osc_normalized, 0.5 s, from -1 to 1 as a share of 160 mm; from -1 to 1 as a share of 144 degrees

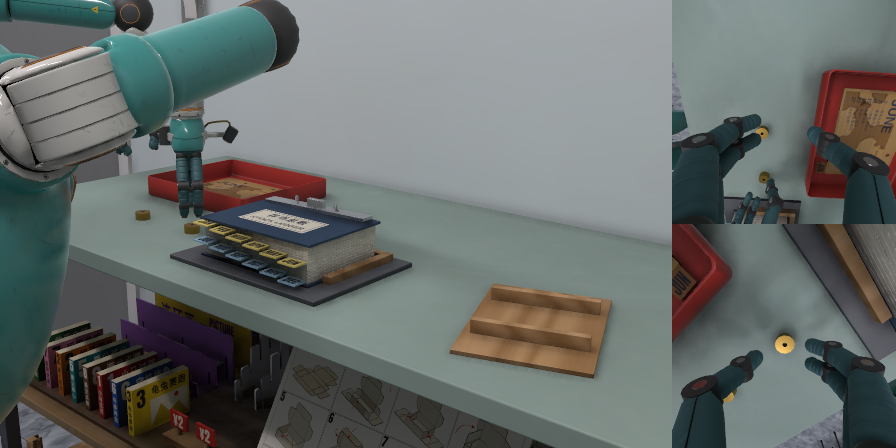R 479 96 50, 0 -1 -100, -60 -80 1, 46, tips 0 -32 145, 12 31 146, -12 31 146. L 515 287 122, -1 1 -100, 100 2 -1, 50, tips 0 34 145, 12 -33 147, -12 -33 146. Base. Camera -376 -979 406, 72 63 -28, 66 -75 1

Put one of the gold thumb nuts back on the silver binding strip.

[0.007, -0.004, -0.188, 0.000, 0.000, 0.000, 0.49, 0.000, 0.024, 0.000, 0.000, -0.023, 0.000, 0.000, -0.019, 0.000, 0.000, 0.000, 0.000, 0.000, 0.000, 0.000, 0.20, 0.000, 0.000, 0.000, 0.000, 0.000, 0.000, 0.000, 0.000, 0.000, 0.000, 0.000, 0.000]
